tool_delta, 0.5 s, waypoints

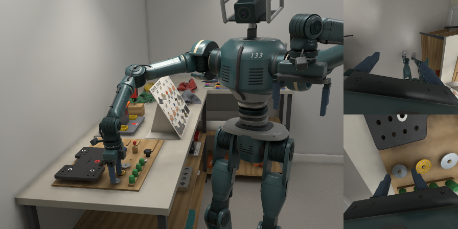R -245 632 1156, 0 100 0, 18 0 98, 56. L 325 281 846, 0 100 0, -81 0 58, 110. Base. Camera 673, -1 32 95, 100 4 0

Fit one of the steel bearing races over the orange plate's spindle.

R506498509500500500494 L500500500 B500500500
